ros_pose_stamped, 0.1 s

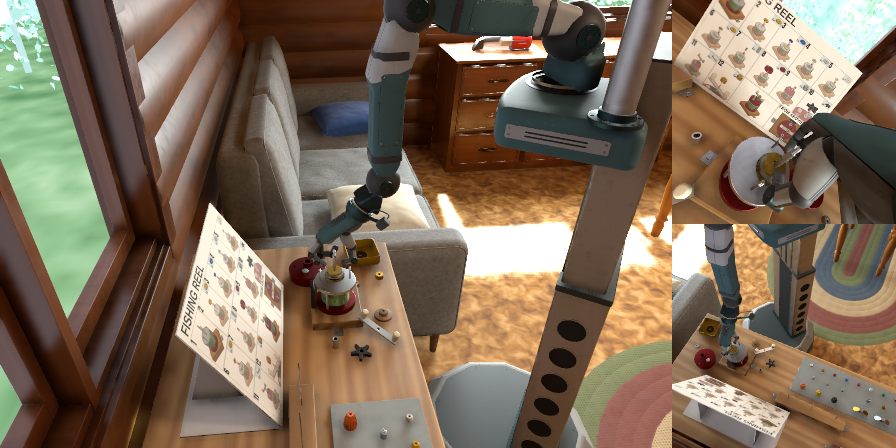R 420 334 122, -6 8 -99, 84 54 -1, 20, tips 17 22 107, 17 71 108, 6 44 74. Base. Camera -72 1126 839, 44 -72 -54, -86 -51 -1
pose: {position: {x: 0.4203, y: 0.3338, z: 0.1215}, orientation: {x: -0.478, y: -0.877, z: -0.021, w: 0.045}}
gripper: {position: 0.0200}
thumb: {thumb_x: 0.0172, thumb_y: 0.0222, thumb_z: 0.1069}
index: {index_x: 0.0169, index_y: 0.0709, index_z: 0.1078}
middle: {middle_x: 0.0063, middle_y: 0.0436, middle_z: 0.0743}
base: {forward: 0.0000, left: 0.0000, turn_left: 0.000}

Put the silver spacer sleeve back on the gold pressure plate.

pose: {position: {x: 0.4202, y: 0.3329, z: 0.1514}, orientation: {x: -0.479, y: -0.877, z: -0.020, w: 0.045}}
gripper: {position: 0.0179}
thumb: {thumb_x: 0.0174, thumb_y: 0.0228, thumb_z: 0.1069}
index: {index_x: 0.0179, index_y: 0.0672, index_z: 0.1078}
middle: {middle_x: 0.0063, middle_y: 0.0436, middle_z: 0.0744}
